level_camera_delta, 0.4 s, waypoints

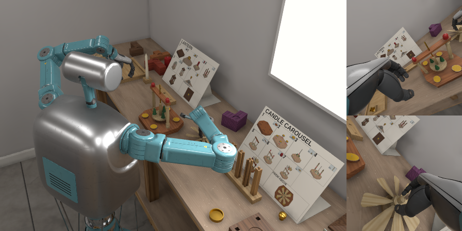R 159 1015 1242, -5 99 9, 63 -3 77, 19, tips 15 23 124, 15 70 125, 6 43 74. L -244 811 1459, 0 100 0, -79 0 -61, 34, tips 15 -22 124, 24 -71 125, 6 -71 125. Base. Camera 1084, 0 59 81, 100 0 0

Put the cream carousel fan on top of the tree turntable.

R500500500500500500491t500505500i500492500m500501500 Lt500500500m500499500 B500500500
